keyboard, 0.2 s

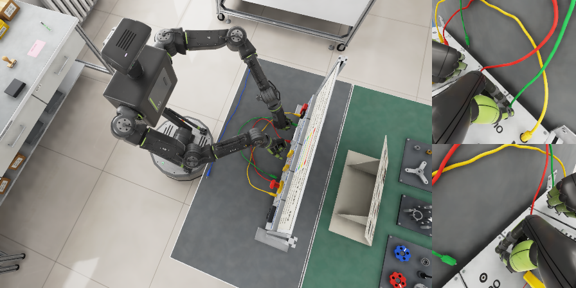R 231 1216 313, 51 56 -66, 43 50 75, 0, tips 10 44 121, 21 47 125, 7 44 68, -10 41 61, -21 40 55. L 290 1217 491, 81 58 4, 27 -43 86, 0, tips 17 -37 126, 16 -55 126, 6 -44 71, -10 -41 63, -22 -39 57. Base. Camera 1290, -7 95 30, 100 7 0

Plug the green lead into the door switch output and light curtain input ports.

R> a1 r1 L> a3 w2 z9 thumb 0 9 0 index -1 -8 1 middle 0 0 2 ring 0 1 2 little 1 1 1
